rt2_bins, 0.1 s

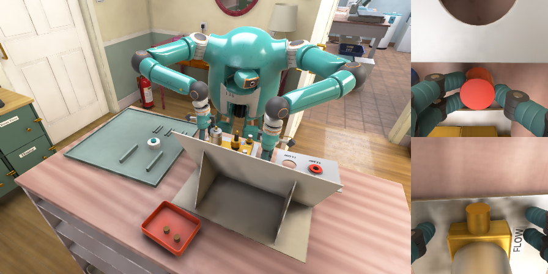R 449 -84 874, 0 17 -99, -99 11 2, 87, tips 0 -52 146, 12 51 146, -12 51 146. L 527 150 883, 1 0 -100, 99 -17 1, 24, tips 0 21 145, 12 -21 146, -12 -20 146. Base. Camera 1174 78 1460, -78 -19 -60, -24 97 1

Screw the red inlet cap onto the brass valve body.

0 128 128 128 128 128 128 81 128 128 128 128 128 128 128 128 128 127 128 127 128 128 128 236 128 128 128 128 128 128 128 128 128 128 128 128
